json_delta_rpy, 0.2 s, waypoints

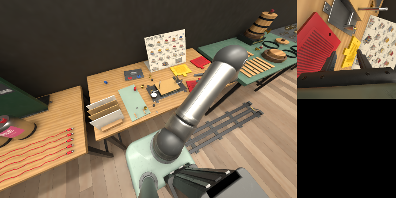R 380 -488 90, 75 30 -59, 46 40 79, 52. Base. Camera -3 121 676, 51 -23 -83, -41 -91 0

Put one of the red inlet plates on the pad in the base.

{"arm": {"position": {"x": 6.5, "y": -26.1, "z": -4.7}, "rotation": {"roll": -10.8, "pitch": 11.3, "yaw": 4.9}}}
